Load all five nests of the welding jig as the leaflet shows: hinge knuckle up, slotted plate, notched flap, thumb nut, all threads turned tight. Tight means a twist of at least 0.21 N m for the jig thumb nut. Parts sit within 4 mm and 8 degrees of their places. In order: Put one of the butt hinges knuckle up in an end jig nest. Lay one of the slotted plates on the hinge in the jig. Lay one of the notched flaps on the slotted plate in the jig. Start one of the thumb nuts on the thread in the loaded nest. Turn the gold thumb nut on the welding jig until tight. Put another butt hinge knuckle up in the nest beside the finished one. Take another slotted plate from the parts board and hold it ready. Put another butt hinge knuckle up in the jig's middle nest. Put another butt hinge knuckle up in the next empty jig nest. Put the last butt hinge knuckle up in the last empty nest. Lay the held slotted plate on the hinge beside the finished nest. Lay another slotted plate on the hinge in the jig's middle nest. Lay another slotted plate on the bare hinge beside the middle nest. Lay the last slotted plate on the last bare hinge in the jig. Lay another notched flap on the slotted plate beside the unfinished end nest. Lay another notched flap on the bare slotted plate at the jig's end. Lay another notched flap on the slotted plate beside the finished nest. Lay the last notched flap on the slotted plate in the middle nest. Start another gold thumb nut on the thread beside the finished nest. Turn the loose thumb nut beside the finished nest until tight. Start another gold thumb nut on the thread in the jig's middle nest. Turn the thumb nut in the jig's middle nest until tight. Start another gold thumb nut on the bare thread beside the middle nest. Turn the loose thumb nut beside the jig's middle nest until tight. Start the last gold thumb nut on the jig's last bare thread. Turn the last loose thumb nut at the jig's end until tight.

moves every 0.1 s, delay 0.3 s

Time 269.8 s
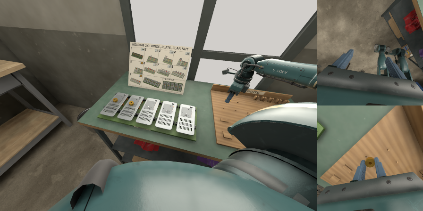C546 R595606360500600500554500584026e620538291 L395573258500600500593500538094e372532187 E475546

R443498497500455500500
R443498496500454501500
R443498496500454500500
R442497496501455500500e476514529
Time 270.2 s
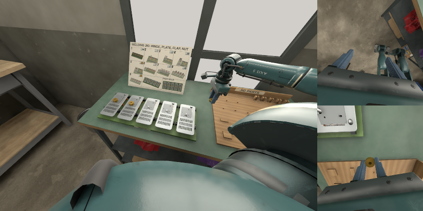C546 R571605359500600500491500600026e615544299 L395573258500600500593500538094e372532187 E475546

R442497496501455500500
R443497496501455501500
R443498496500455501500
R443497497500455500500
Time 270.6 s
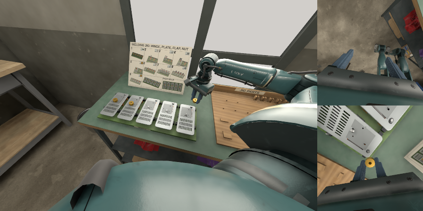C546 R547604358500600501431500573026e605550311 L395573258500600500593500538094e372532187 E475546

R442497497501454500500
R442497496501454500500
R443498496501454500500
R443497496501455500500
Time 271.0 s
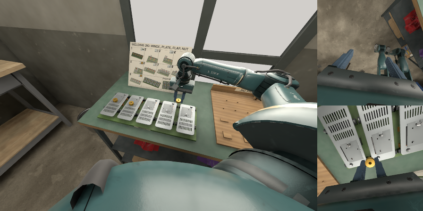C546 R523603357499600500401499515026e589556323 L395573258500600500593500538094e372532187 E475546

R443497496501455500500
R446499496501457500500
R461506497501468500500
R478511499501482501500
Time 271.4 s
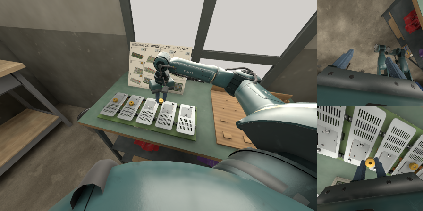C546 R499602355500600500413500451026e569558332 L395573258500600500593500538094e372532187 E475546

R492510500500493501500
R498504500
hold
hold
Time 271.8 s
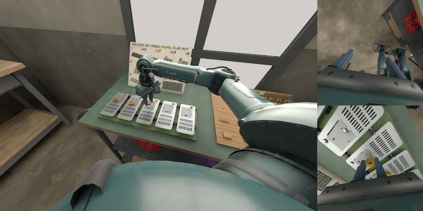C546 R487606355499600500433500426026e558559333 L395573258500600500593500538094e372532187 E475546

R500505499500500498500
R500510499499500497500
R500510499
R500507499
R500505500
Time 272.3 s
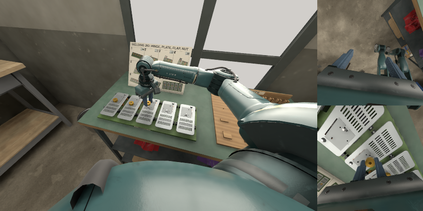C546 R487607354501600500433501426026e557559333 L395573258500600500593500538094e372532187 E475546

R500505500
R500505500
R500505500
R500503500
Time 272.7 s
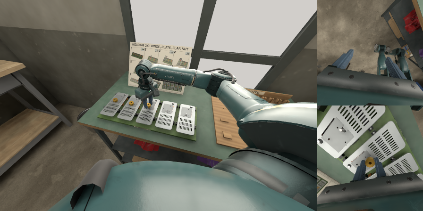C546 R487610354502600499433501426026e557560333 L395573258500600500593500538094e372532187 E475546

hold
hold
R500501500500524500500
R500501500500548500500
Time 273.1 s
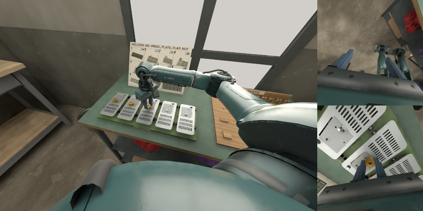C546 R487611354502600499433501426026e557561333 L395573258500600500593500538094e372532187 E475546

R500501500500558500500
R500501500500559500500
R500501500500559500500
R500501500500559500500
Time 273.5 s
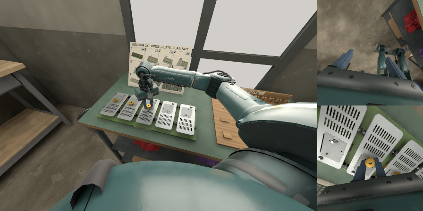C546 R487612354502600499404501471026e557562333 L395573258500600500593500538094e372532187 E475546

R500501500500559500500
R500501500500559500500
R500501500500559500500
R500501500500559500500
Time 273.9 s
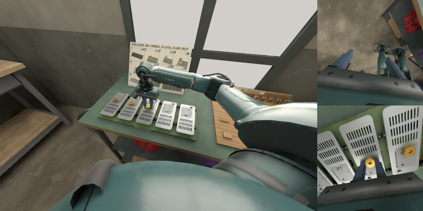C546 R487612354501600499415501553026e557565332 L395573258500600500593500538094e372532187 E475546

R500501500500559500500
R500501500500559500500e498513495
R500501500500559500500
R500501500500559500500
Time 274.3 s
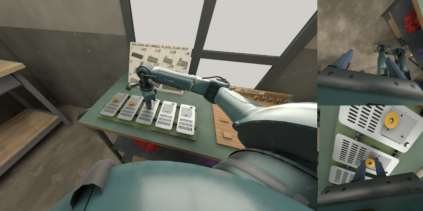C546 R487612354501600499484501599026e557568331 L395573258500600500593500538094e372532187 E475546

R500501500500559500500e500504498
R500501500500559500500e501500500
R500501500500559500500
R500501500500559500500e501499500
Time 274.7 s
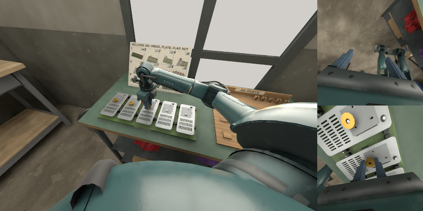C546 R487612354501600500563499577026e555572329 L395573258500600500593500538094e372532187 E475546

R500501500500559500500
R500501500500559501500e500501500
R500501500500559501500e501498501
R500501500500559500500
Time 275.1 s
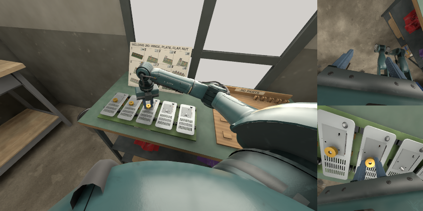C546 R487612354501600501600499504026e555572330 L395573258500600500593500538094e372532187 E475546

R500501500500559500500e500497501
R500501500500555500500
R500501500500536500500
hold
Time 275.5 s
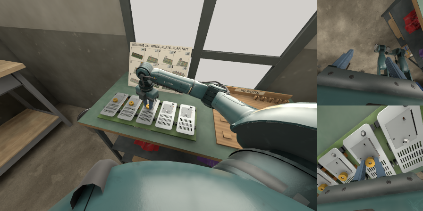C546 R487612354502600501569499427026e555571330 L395573258500600500593500538094e372532187 E475546

hold
hold
R500501500500500500510
hold
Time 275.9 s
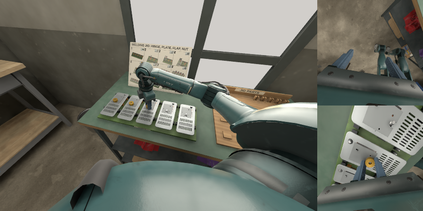C546 R487612354502600501542500409026e555572330 L395573258500600500593500538094e372532187 E475546

hold
hold
R500499500500487500500
R500499500500464500500
R500500500500447500500
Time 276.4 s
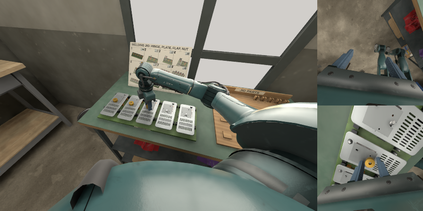C546 R487612354502600501542500409036e555572329 L395573258500600500593500538094e372532187 E475546

R500500500500442500500
R500500500500441500500
R500500500500441500500
R500500500500440500500
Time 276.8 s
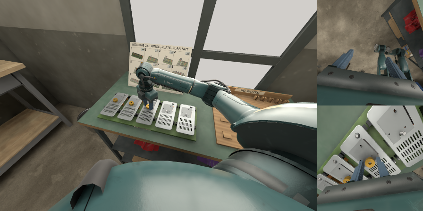C546 R487612354501600501583499444036e556569331 L395573258500600500593500538094e372532187 E475546

R500500500500440500500
R500500500500441500500
R501500500500441499500
R500499500500441499500
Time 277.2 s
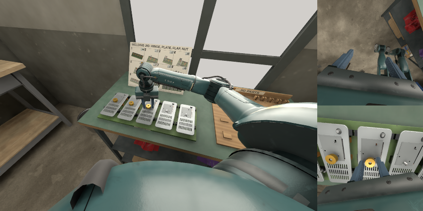C546 R487612354501600501596499526036e557565332 L395573258500600500593500538094e372532187 E475546

R500500500499441500500
R500500500500440500500
R500500500500440500500
R500500500500441500500
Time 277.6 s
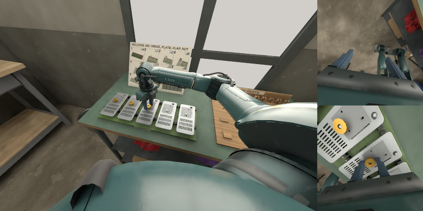C546 R487612354501600500544499590036e557562333 L395573258500600500593500538094e372532187 E475546

R500500501500441500500
R500501500500441500500
R500500500500441500500
R500500500500440500500
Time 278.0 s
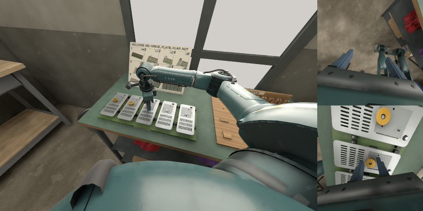C546 R487612354501600500461501592036e558560333 L395573258500600500593500538094e372532187 E475546

R500500500500440500500
R500500500500441499500
R500499500500441500500
R500500500500453500500
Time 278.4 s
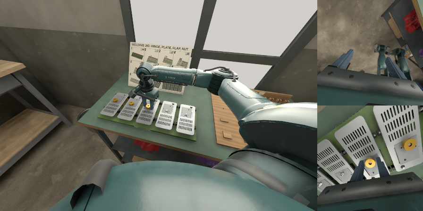C546 R487612354501600500405501530036e558557334 L395573258500600500593500538094e372532187 E475546

R500501500500476500500
R500500500
hold
hold
